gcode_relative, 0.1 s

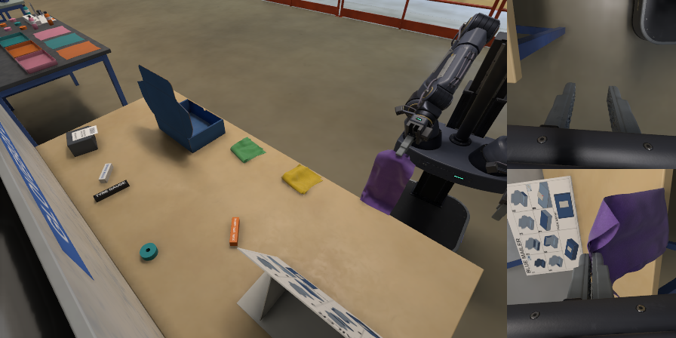R 522 -141 1014, 85 -8 -53, -52 6 -85, 2. L 486 178 912, 0 0 -100, -100 9 0, 36. Base. Camera 1358 -26 1675, -52 -49 -70, -64 76 -6

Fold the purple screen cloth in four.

T1 G91 G1 X-1.7 Y0.2 Z0.2 A0.0 B0.0 C0.0 S0.0
